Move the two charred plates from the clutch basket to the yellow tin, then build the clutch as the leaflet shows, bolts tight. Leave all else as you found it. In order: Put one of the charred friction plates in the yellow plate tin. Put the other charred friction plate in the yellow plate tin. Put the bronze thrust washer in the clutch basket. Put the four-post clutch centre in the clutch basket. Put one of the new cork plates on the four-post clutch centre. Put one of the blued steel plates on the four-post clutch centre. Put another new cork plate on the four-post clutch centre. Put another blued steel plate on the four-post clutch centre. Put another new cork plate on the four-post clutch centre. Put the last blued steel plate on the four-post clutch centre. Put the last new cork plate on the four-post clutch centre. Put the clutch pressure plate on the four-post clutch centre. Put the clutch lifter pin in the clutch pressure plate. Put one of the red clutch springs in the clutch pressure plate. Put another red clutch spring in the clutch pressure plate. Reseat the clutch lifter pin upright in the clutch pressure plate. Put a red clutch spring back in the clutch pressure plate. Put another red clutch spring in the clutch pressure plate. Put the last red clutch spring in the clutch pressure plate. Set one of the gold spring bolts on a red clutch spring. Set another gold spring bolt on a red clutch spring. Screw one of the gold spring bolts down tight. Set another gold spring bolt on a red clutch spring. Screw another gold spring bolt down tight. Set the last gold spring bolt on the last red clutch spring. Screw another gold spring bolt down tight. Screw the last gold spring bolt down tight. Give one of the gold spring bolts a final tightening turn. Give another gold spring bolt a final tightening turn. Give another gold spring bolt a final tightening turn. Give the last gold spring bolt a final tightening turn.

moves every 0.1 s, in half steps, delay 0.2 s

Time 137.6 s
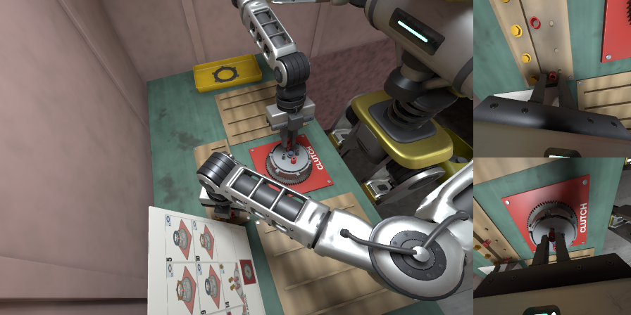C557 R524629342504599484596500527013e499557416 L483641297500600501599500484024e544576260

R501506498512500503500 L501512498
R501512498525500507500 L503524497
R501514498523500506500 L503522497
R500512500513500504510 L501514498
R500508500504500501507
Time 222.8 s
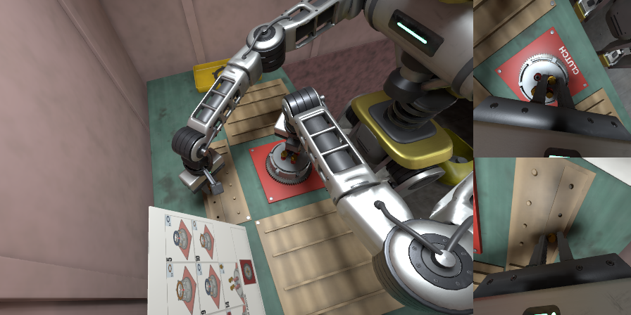C557 R467645317500600500432500426011e510574373 L531629338515596523585500447018e544571257

L500500500485500510500
R500496500 L500500500480498513500
R500482500 L501500498477500514500
R500466500500498500500 L499500498478500513500
R503464503500494500500 L498500499483500510500
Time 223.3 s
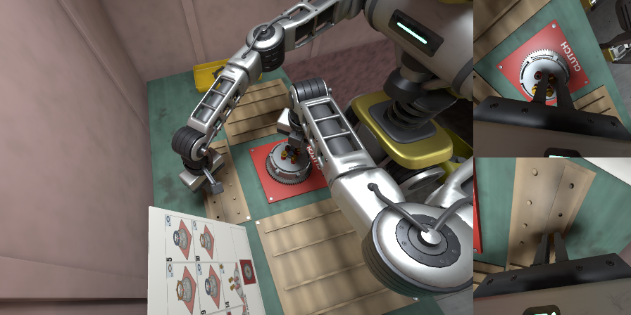C557 R466643317500600500432500426011e509573373 L531629338505599509585500448018e540567262

R506470510500490500500 L500500500490500506500
R511480522500480500500
R516488531500470500500 L500500500500500500482
R521492537500466500500 L500500500500500500500
R523494537501464498500 L500500500500508500500
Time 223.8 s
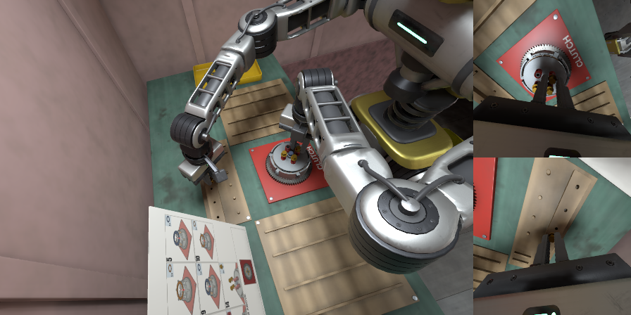C557 R469636321499600500444500417011e504568383 L531629338500600500585500448011e537565266

R520494539501462498500 L500500500500544500500
R520494539500462500500 L500500500500580500500
R520494539500462500500 L500500500500598500500
R523496537501462498500 L500500500500602500500e498482501
R523496537501462498500 L500500500499604502500
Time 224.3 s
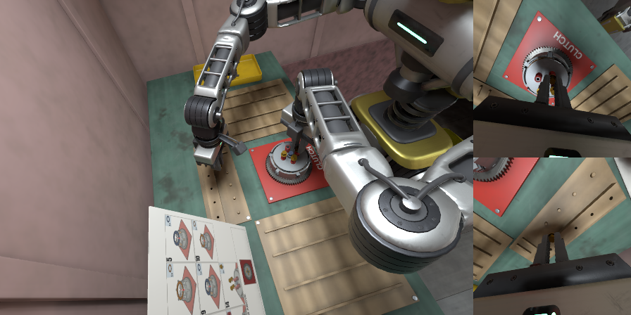C557 R475634332499600500477500403011e500566398 L531629338500600500549500413011e537564266

R522496539500462500500 L500500500499604502500
R520494539500462500500 L500500500500602500500
R521494537500464500500 L500500500500602500500
R521496537501464498500 L500500500500604500500
R520496539501462498500 L500500500500604500500
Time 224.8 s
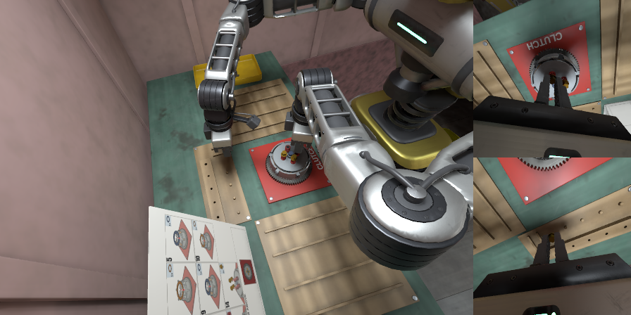C557 R481633344499600500516500401011e499565411 L531629338500600500447500415011e537561267

R520496539500462500500 L501500498500602500500
R522496539500462500500 L501500498499602502500e498488501
R522496539500462500500 L499500498500604500500
R521496537500462500500 L498500499500604500500
R521498537501464498500 L498500499500602500500
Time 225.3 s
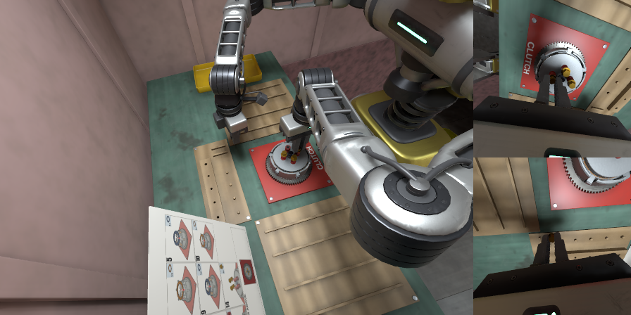C557 R487632353500600500547500412011e501563423 L531629338500600500401500486011e536558267

R520496539502464499500 L498500499499602502500
R520496539500462500500 L498500499499604502500
R521496537500462500500 L498500499500604500500e499490504
R520496539500462500500e513490535 L498500499500602500500
R520496539500462500500e515486537 L498500499502602501500
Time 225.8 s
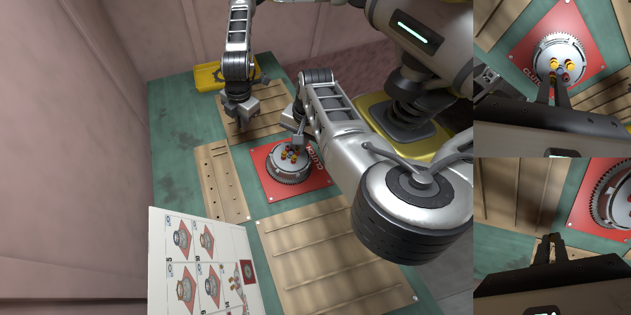C557 R493631364500600500575500434011e504562434 L531629338500600500432500574011e536556268

R522498539501464498500 L498500499500604500500
R523498537501464498500 L498500499500604500500
R521496537500462500500 L498500499500602500500
R521496537500462500500 L498500499500602500500
R519498536500466500500 L498500499500604500500e499490502
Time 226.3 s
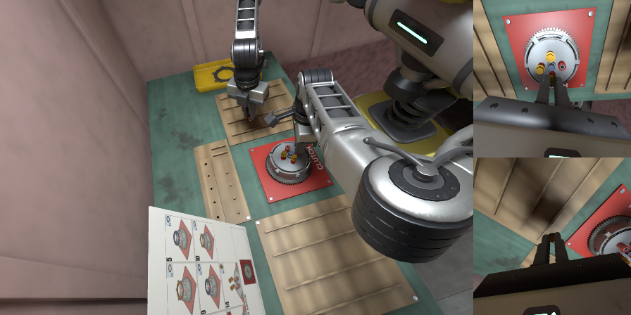C557 R499630375500600500595500469011e508560444 L531629338500600500531500595011e536555268

R516498531500470500500 L498502501502604501500
R513498522500478500500 L498502501500602500500
R507498512502488499500 L498500499500596500500
R502500507502494499500 L498500499502560501500
R499500502500498500500
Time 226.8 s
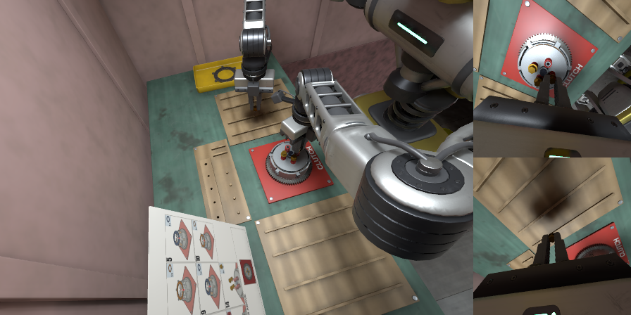C557 R503629381500600500599500489011e513559451 L531629338500600500592500539011e536553269

R500500500
L498500501499500502500
hold
L498500501500500500500
hold
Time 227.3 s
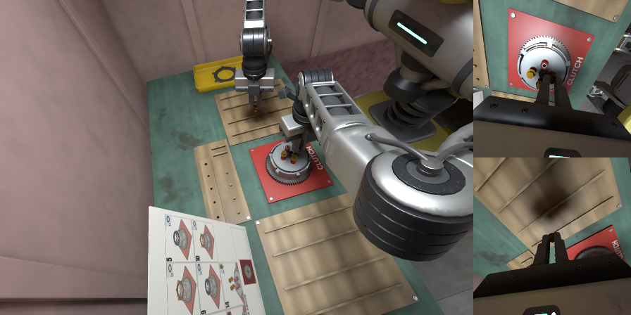C557 R503629382500600500599500490011e513559451 L531629338500600500595500530011e536553269

hold
R500500500500454500500 L498500499500500500510
R500500500500408500500e498494499 L498500499500492500507
R500500500500394500500 L500500500500452500500
R500500500500392500500 L502502501500412500500
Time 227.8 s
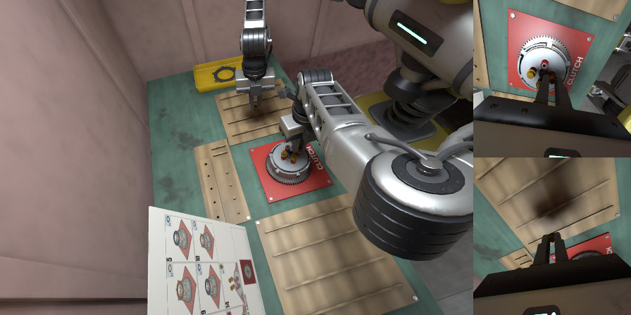C557 R503629382500600500597500523011e513559451 L530629338500600500595500532019e536553269

R500500500501392498500e499494498 L500500500500394500500e501498498
R500500500501392498500 L500500500500390500500
R500500500500392500500 L500500500500390500500
R500500500500390500500 L502500501500390500500
R500500500500390500500e500492500 L500500500500390500500
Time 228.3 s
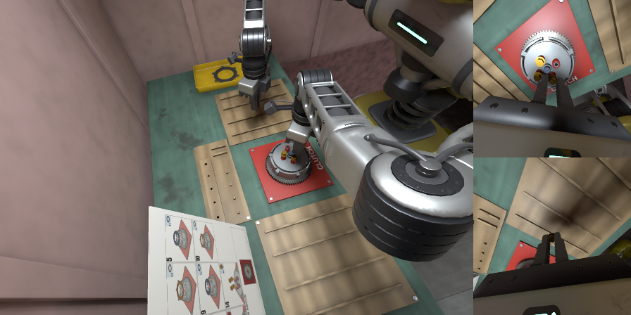C557 R503629382500600500532500595011e513558451 L531629338500600500531500595018e536554268

R500500500501392498500 L500500500500390500500
R500500500501392498500 L500500500500390500500
R498500499500390500500e499492502 L500500500500390500500
R500500500500390500500 L500500500500390500500
R500500500500398500500 L500500500500390500500
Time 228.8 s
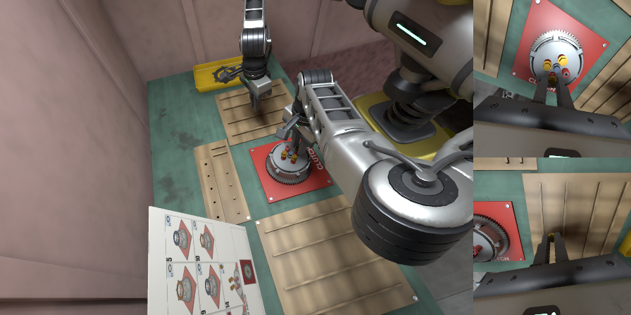C557 R503629382500600500428500569011e512556451 L531629338500600500426500568018e536556268

R500500500500438500500 L502500501500390500500
R500500500500478500500 L500500500500390500500e501500498
L500500500500390500500
L500500500500388500500
L500500500500388500500
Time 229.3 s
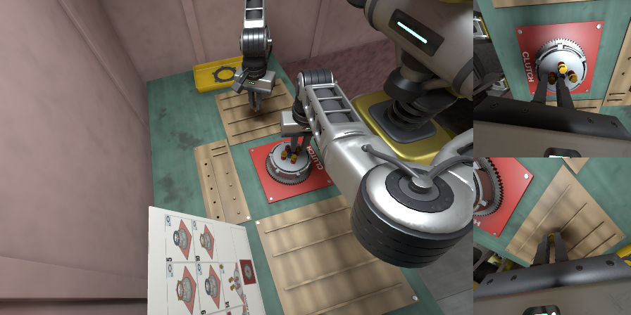C557 R503629382500600501407500537011e512556450 L531629338500600500402500481018e537558267

L500500500500390500500
L500500500500390500500
L500500500500390500500
L500500500500390500500e501504498
L500500500500390500500
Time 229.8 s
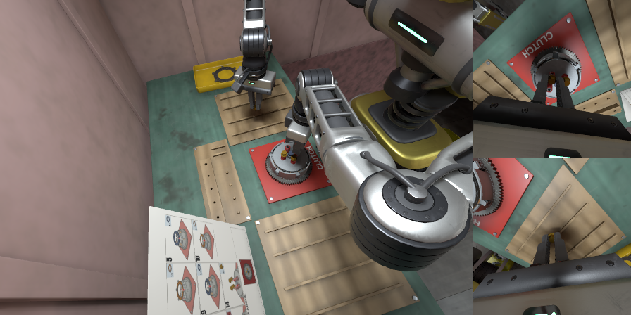C557 R503629382500600501407500537011e512556450 L531629338500600500467500406018e537561267

L500500500500390500500
L500500500500392500500
L500500500500408500500
L499500502500428500500
L500500500500460500500
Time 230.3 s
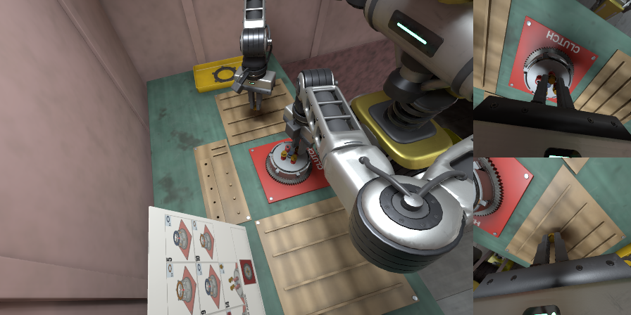C557 R503629382500600501407500537011e512556451 L531629338500600500560500420018e537564266

L500500500500486500500
hold
L500500500500500500482
hold
hold
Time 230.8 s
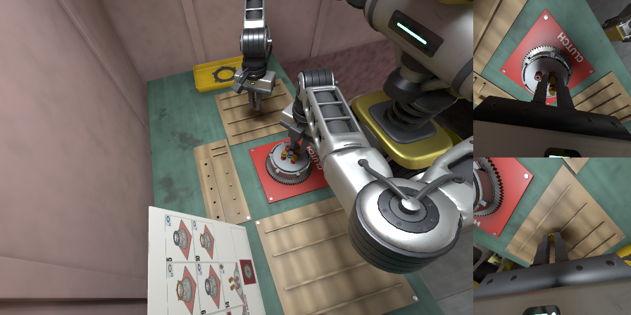C557 R503629382500600501407500537011e512556451 L531629338500600500574501433011e537565266

hold
L500500500498508499500
L500500500498546499500
L500500500500586500500e498484499
Re499494498 L500500500500602500500
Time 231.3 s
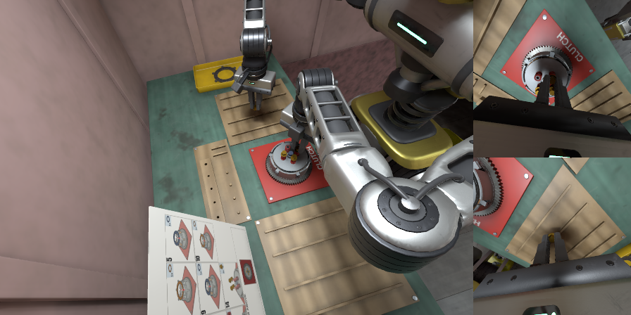C557 R503629382500600501407500537011e512556451 L531629338500600500556500417011e537564267

L500500500500606500500
L500500500500608500500
L500500500500606500500
L500500500500606500500
L500500500500608500500
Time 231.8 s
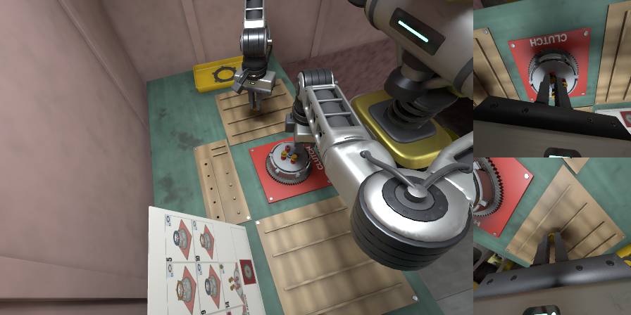C557 R503630382500600501407500537011e512556450 L531629338500600500470500405011e537560267

L501500498500608500500
L501500498500606500500
L501500498499606502500
L501500498499608502500
L498500499498608499500
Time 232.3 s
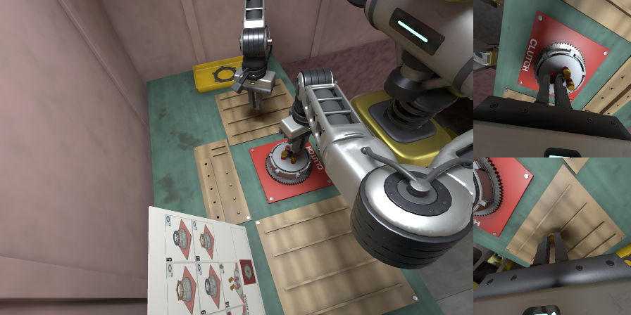C557 R503629382500600501407500537011e512555450 L531629338500600501401500484011e537558267

L498500499498606499500
L499500498499606502500
L499500498499608502500
L498500499500608500500
L498500499500606500500e499488504
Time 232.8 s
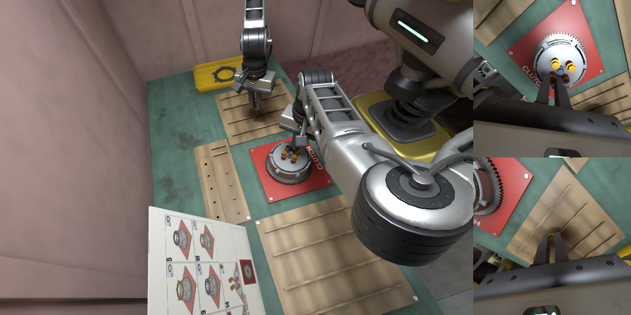C557 R503629382500600501407500537011e512555450 L531629338500600500427500568011e536557268

L498502499499606502500
L498502499499608502500
L498500499500608500500
L498500499500606500500
L498500499500606500500
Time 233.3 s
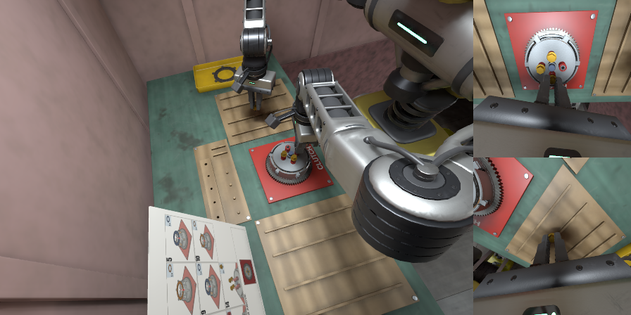C557 R503629382500600501407500537011e512556450 L531629338500600500518500598011e536555268

L498500499500608500500e499490502
L498500501500608500500
L498502501500600500500
L498502501502562501500
L498502499502522501500
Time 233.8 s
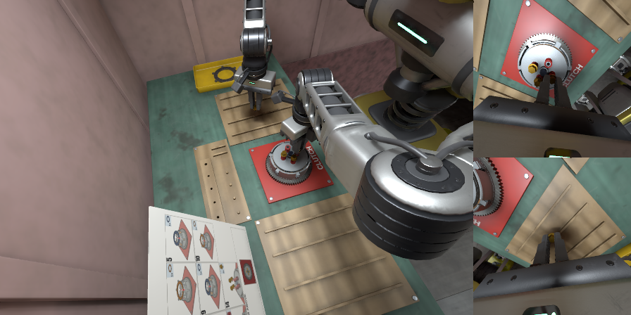C557 R503629382500600501407500537011e512556450 L531629338500600500592500539011e536553269

hold
hold
L499500502500498500510
L499500502500498500507
hold
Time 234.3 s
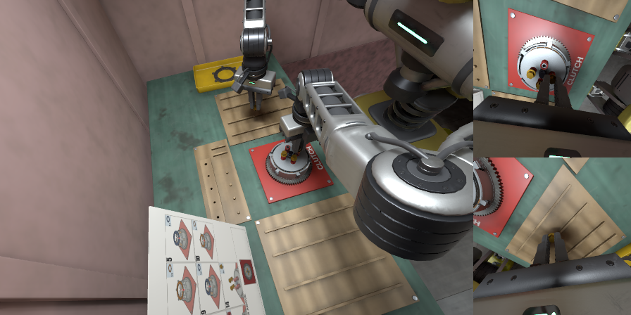C557 R503629382500600501407500537011e512556450 L531629338500600500595500530019e536553269

L500500500
L501500498500492500500
L500500500500454500500
L500500500500414500500
L500500500500394500500e500500500
